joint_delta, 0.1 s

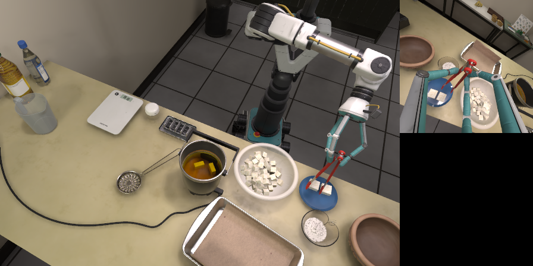R joints 133 2 -106 74 -100 83 -5, 704 90 262, 74 -20 -64, -25 -97 0, 13, tips 0 -28 199, 4 3 199, -4 4 200. Torso joints 280. Base. Camera 1233 -253 1040, -57 -9 -82, -20 98 3

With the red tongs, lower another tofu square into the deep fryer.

R496499497504496497507498t500510498i490493496m512492495 B500500500
